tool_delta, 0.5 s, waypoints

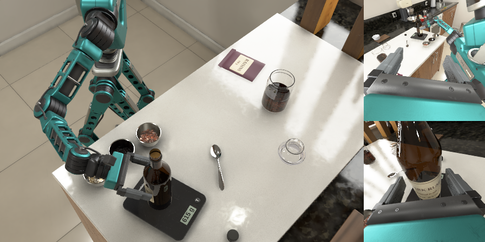R -82 965 479, 94 32 -11, -12 0 -99, 94. L -31 695 1288, -12 28 -95, -95 24 19, 94. Camera 1109, 1 81 58, 100 -1 0

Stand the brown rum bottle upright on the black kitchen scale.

R507500402500500500500 L500500500
